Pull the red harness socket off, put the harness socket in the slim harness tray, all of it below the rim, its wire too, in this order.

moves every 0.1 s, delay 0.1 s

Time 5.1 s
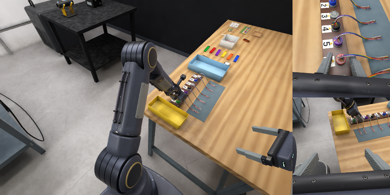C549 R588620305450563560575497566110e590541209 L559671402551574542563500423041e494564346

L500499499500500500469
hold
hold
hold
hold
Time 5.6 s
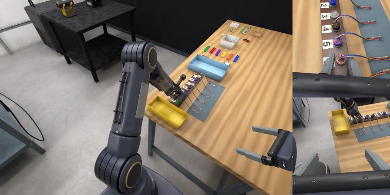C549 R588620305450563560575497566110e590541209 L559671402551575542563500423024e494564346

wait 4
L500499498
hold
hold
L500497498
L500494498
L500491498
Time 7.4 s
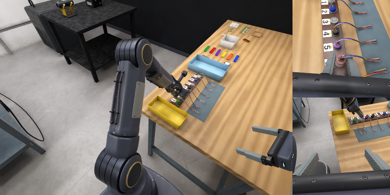C549 R588620305450563560575497566110e590541209 L559664402551575542563500423024e491560344

hold
L495490496
L490480493
L483469488501499499500
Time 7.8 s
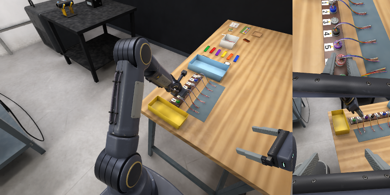C549 R588620305450563560575497566110e590541209 L557660400551574543564500423024e487558342

L476465484501498499500
L469464479501497498500
L463470476
L460477473501498499500
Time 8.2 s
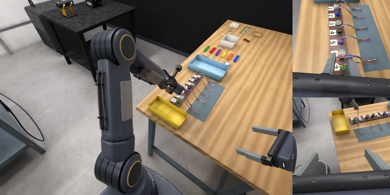C549 R588620305450563560575497566110e590541210 L545647393552573545566500425024e474547330

L459486473501497499500
L465494476
L469499480500498499500e478494482
L477501485
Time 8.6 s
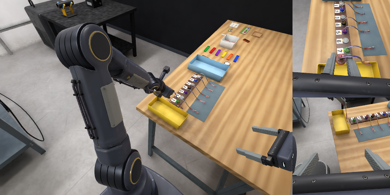C549 R588620305450563560575497566110e591541210 L530643383551571548569500427024e464541319

L484501489501499499500
L492500494
L497500497500500500500
hold
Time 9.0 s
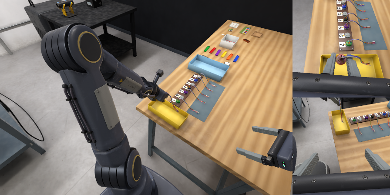C549 R588620305450563560575497566110e591541210 L525644380551571549569500428024e462541317

hold
hold
hold
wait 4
L499508500
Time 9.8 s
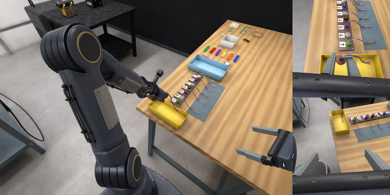C549 R588620305450563560575497566110e591541210 L525643381551571549569500428024e462541317

L498518501499500501500
L497529503499501502500
L497535504499501502500
L497537503499501502500
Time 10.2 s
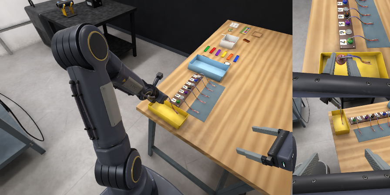C549 R588620305451563560575497566110e591541210 L525653382550572547568500427024e467545326

L496534503499500502500
L496530502499500501500
L498526501499500501500
L498520501
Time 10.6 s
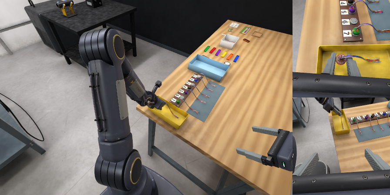C549 R588620305451563560575497566110e590541209 L524667383549574546568500427024e473552336

L500516500
L499510499
L500507499
hold
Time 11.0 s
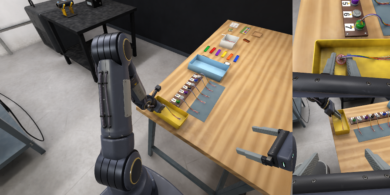C549 R588620305450563560575497566110e590541209 L524673383549575545568500427024e476555340

hold
hold
L499500499500500500513
hold
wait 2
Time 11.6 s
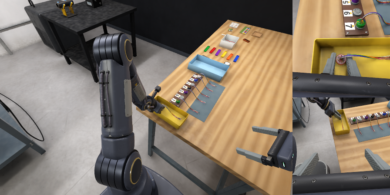C549 R588620305450563560575497566110e590541210 L524674383549574546568500427024e476556341

hold
hold
L498496498
L495491495
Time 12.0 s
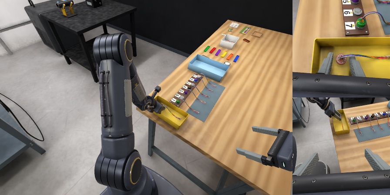C549 R588620305450563560575497566110e590541209 L523674383549575545568500427037e476555340

L491484491
L488477487e479483479
L485469484
L482463483
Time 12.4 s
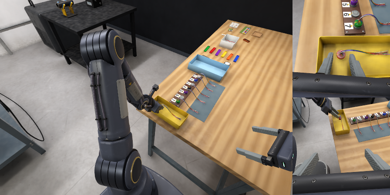C549 R588620305450563560575497566110e591541209 L518664378549574546568500427037e468548331

L484462484500500499533
L486463486
L490471490
L493479493
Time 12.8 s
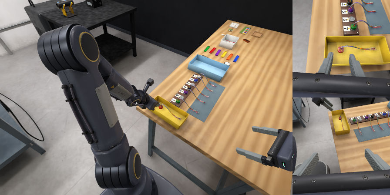C549 R588620305450563560575497566110e591541210 L512649373549574546568500427055e459540314

L495487495
hold
hold
hold
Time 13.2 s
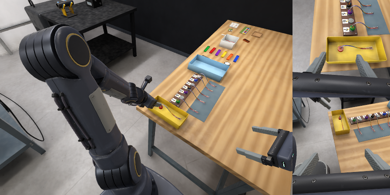C549 R588620305450563560575497566110e591541210 L511647372549574546568500427070e458538309

hold
hold
hold
hold
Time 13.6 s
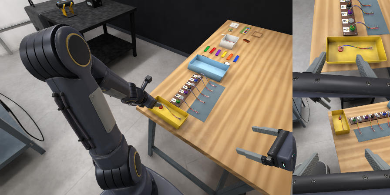C549 R588620305450563560575497566110e591541210 L511647372549574546568500427070e458538309

hold
hold
hold
hold
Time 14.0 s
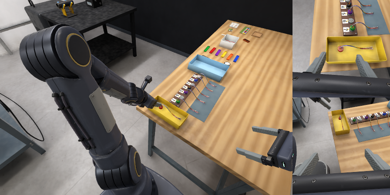C549 R588620305450563560575497566110e591541210 L511647372549574546568500427070e458538309

done
